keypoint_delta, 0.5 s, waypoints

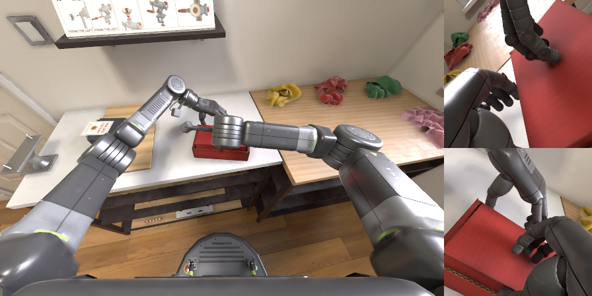R -12 447 368, -9 99 10, 8 -9 99, 51, tips 15 15 124, 21 77 125, 4 86 125, -12 79 122, -27 76 109. L -32 485 484, 20 98 3, -98 20 4, 66, tips 16 -7 124, 22 -87 125, 4 -87 126, -12 -87 121, -27 -89 109. Base. Camera 537, 0 80 60, 100 0 0

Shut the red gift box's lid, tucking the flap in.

R501513518496483449495515439t499499500i500503500m500493500r500501500l500506500 L500500500504500501495501501t499500500i499500501m500500500r500500500l500500500 B500500500
